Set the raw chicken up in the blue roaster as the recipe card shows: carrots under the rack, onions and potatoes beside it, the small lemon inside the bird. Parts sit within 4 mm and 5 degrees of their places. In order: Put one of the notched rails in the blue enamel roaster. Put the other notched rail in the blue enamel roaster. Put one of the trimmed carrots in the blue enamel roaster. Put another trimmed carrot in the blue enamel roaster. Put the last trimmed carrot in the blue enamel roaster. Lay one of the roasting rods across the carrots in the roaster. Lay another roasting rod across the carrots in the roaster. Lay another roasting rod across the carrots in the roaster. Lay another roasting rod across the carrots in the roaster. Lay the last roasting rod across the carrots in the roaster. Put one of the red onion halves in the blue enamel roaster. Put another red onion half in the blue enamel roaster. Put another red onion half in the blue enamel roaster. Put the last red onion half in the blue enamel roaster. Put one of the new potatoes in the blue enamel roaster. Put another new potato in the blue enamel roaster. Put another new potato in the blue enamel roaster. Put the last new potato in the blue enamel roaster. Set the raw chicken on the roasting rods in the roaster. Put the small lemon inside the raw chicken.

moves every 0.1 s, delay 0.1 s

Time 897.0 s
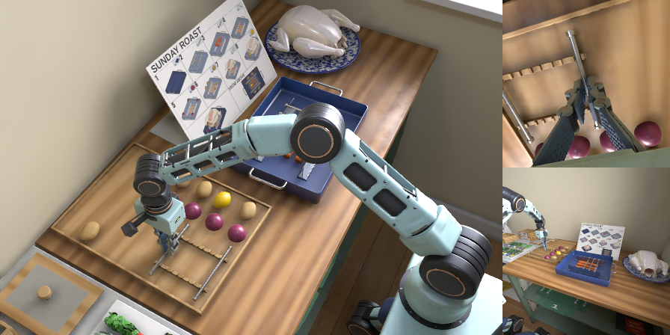C551 R445776412500600499414501550006e526671410

R501483502
R508472509500504500500
R516468516500509500500
R525474526499514500500
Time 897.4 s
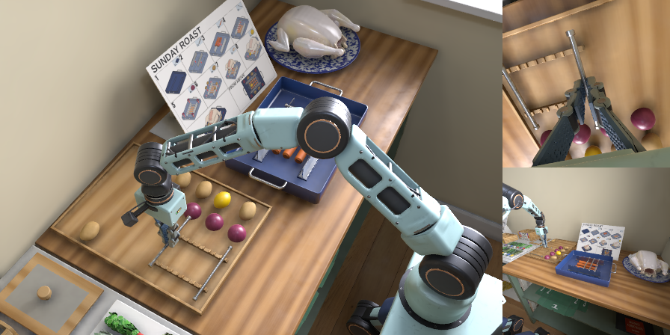C551 R447767415500600499416500554006e529667410

R531485533499517500500
R533494536500518499500
R533497535500518499500
R532499535500518499500
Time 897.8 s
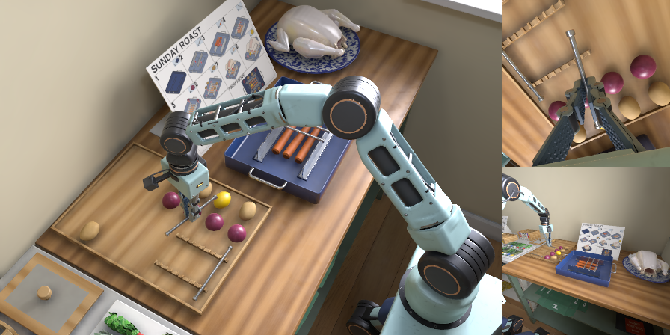C551 R461761429500600499432501574006e540658413

R533500536500519500500
R533500535500519500500
R533500535501518499500
R533500535500518499500e518495509
